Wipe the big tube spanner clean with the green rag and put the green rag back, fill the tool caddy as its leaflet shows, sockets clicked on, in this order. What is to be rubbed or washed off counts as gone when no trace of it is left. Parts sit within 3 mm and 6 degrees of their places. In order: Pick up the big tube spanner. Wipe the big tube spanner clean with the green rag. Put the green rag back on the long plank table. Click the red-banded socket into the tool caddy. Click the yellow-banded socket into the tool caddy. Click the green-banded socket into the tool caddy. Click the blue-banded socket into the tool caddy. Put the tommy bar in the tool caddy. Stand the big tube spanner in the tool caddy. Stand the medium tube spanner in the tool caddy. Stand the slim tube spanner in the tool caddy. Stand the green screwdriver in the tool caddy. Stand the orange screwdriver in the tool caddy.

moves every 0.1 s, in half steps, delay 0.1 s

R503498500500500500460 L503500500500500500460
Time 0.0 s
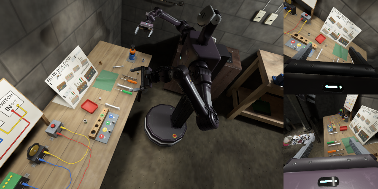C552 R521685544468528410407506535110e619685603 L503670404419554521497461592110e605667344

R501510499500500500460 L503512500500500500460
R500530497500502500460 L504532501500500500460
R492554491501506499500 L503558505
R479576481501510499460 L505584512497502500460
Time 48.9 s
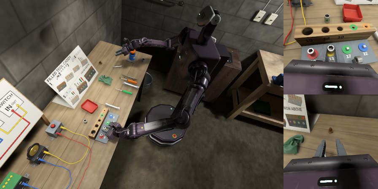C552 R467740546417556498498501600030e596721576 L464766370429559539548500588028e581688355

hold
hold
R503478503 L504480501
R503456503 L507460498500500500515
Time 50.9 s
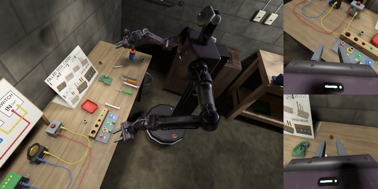C552 R467720546417556498498501600030e589720573 L485740343425563481472495596044e606664344

L505520497
hold
hold
R503498503
hold
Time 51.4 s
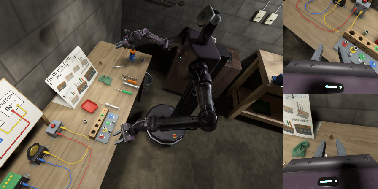C552 R467720546417556498498501600030e589720573 L485744342426564479469495595044e605666344

hold
R502498504
hold
R502500504
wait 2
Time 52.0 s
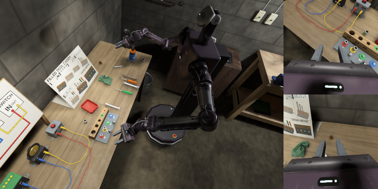C552 R467720546417556498498501600030e589720573 L485744342426564479469495595044e605666344

hold
B500500497
B500501489
B500503476
B501505464
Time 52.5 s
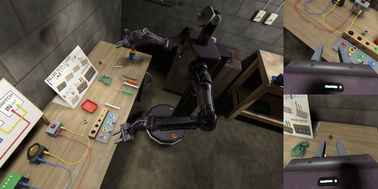C552 R468720548417556499500501600030e590720574 L484744343425564480470495595044e604666344

B501506453
B501507444
B501508436
R504498501500500500500 B502509430
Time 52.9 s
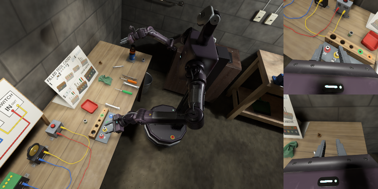C552 R479720567418556511513501599030e604720576 L466744362423564491484495599044e585666346

B502510426
B502510425
B502509426
B502509429
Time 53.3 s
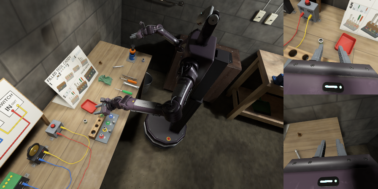C552 R502720594423556529535501594030e626720575 L444744397423564508506495600044e557666355

B501509433
B501508440
B501506448
B501505459
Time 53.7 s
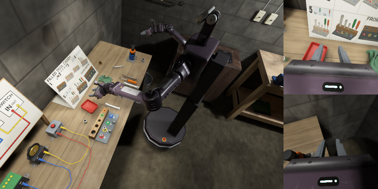C552 R529720614430556544554501584030e645720569 L431744433427564523526495596044e533666369

B500504470
B500502482
hold
hold
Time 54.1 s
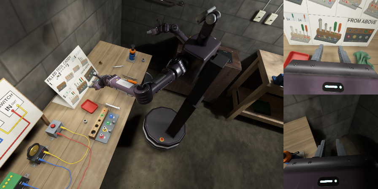C552 R543720622435556551562501579030e655720566 L428744451429564530536495593044e523666377

hold
hold
L502498491500492500500
L503500481500484500500
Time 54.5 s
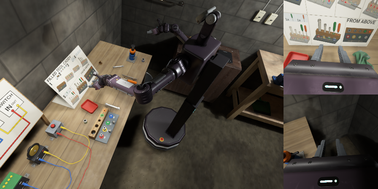C552 R543720622435556551562501579030e655720566 L428744451429564531536495593044e523666377

L504502469500476497500
L503502457500468497500
L503502454500464497500
L504506453500464497500
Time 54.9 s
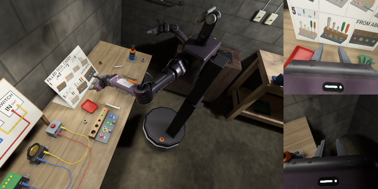C552 R543720622435556551562501579030e654720566 L428745445426565518518494598044e523665377

L504506453500464497500
L504506453498464496500
L506504454498464496500
L506506454500462497500
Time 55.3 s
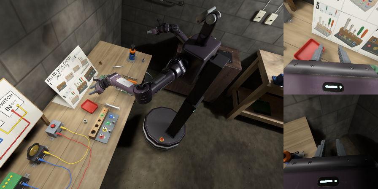C552 R543720622435556551562501579030e654720566 L429746434426567497491494599044e522666378

L506506454500462497500
L507506456500464497500
L507508453498464496500
L509508454498464496500
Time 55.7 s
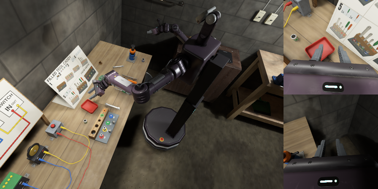C552 R543720622435556551562501579030e654720566 L430748424431568477463495593044e520670381

L509508454500462497500
L509510454500462497500
L510510455498464496500
L510510455498464496500
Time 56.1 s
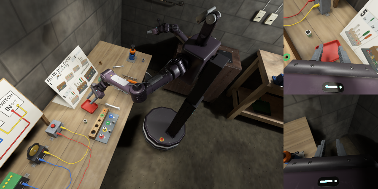C552 R543720622435556551562501579030e654720566 L431751414442570459439496579044e517675386

L510512455500464497500
L510516455500464497500
L510518458500464497500
L510522461500466497500
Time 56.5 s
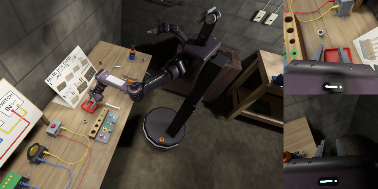C552 R543720622435556551562501579030e655720566 L433754404457572445420498559044e513680392

L510524471499474499500
L507522483499484499500
L505512491
L504502498500498500500
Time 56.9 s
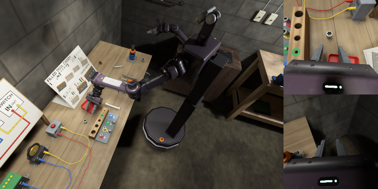C552 R543720622435556551562501579030e655720566 L434760397471572437409500542044e511684398

hold
hold
L496500483499500501500
L488504465
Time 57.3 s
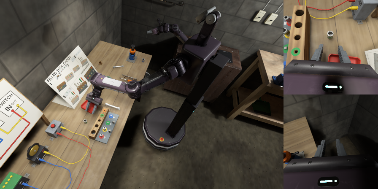C552 R543720622435556551562501579030e655720566 L434760397472572437409500541044e511685399

L484508449495500503500
L481514443493502505500
L483522447493502505500
L486526458495500503500
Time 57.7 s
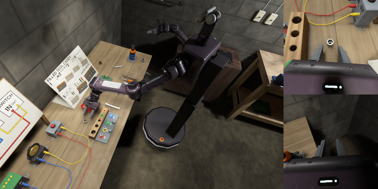C552 R543720622435556551562501579030e655720566 L430763387470569434409500541044e512684397

L493526478496500502500
L499522492
L503514500
hold
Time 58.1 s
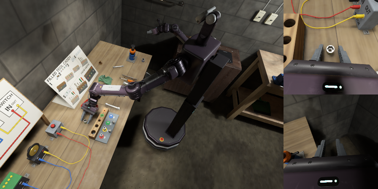C552 R543720622435556551562501579030e655720566 L428769381469567432409500541044e512687398

hold
L503496500500500500460
L503498500500500500460
L503498500501500501460
hold
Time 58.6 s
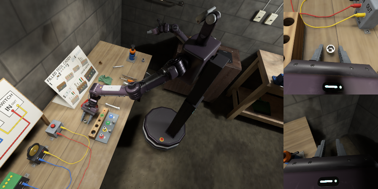C552 R543720622435556551562501579030e655720566 L428770381469567432409500541044e512687399

L503496500500500500466
hold
hold
hold
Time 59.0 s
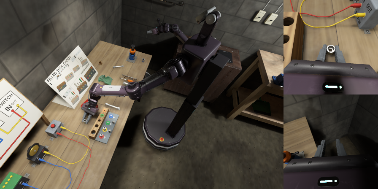C552 R543720622435556551562501579030e655720566 L428770381469567433409500541023e512687399

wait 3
L504476501
L504456501
L504450498
L504456498
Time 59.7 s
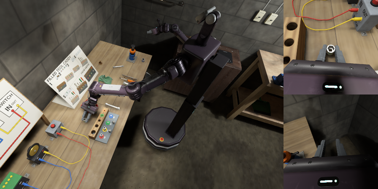C552 R543720622435556551562501579030e655720566 L428764381469567433409500542023e512685397

L503472500
hold
hold
hold
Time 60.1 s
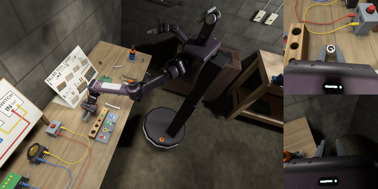C552 R543720622435556551562501579030e655720566 L428760381469567433409500541023e512683395

L508480499499506501500
L514462499499512501500
L523458499500522500500
L530462500500530500500
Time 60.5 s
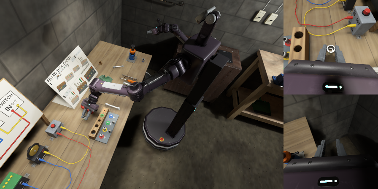C552 R543720622435556551562501579030e655720566 L429755381464567434412500548023e514680391

L535470499500534500500
L534476501500536500500
L534482501501536499500
L536486502501536499500
